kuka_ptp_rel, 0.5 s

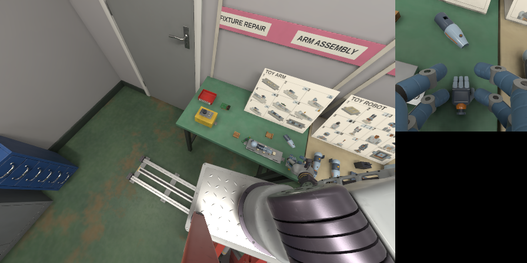R joints 61 85 118 -44 -68 55, 462 -300 785, 79 -10 -61, 4 -98 21, 32, tips 18 -24 147, 18 24 147, -18 24 146, -18 -24 146. Torso joints 623. Base. Camera 102 208 1573, 42 13 -90, 29 -96 0

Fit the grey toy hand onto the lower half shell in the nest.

PTP_REL {A1 -0.08, A2 0.16, A3 -0.14, A4 0.07, A5 -0.03, A6 0.01}
GRIP(22.1)
SET_thumb({thumb_x 0.0, thumb_y 5.8, thumb_z 0.0})
SET_index({index_x 0.0, index_y -4.8, index_z -0.1})
SET_middle({middle_x 0.0, middle_y -4.5, middle_z -0.3})
SET_ring({ring_x 0.0, ring_y 5.9, ring_z -0.6})
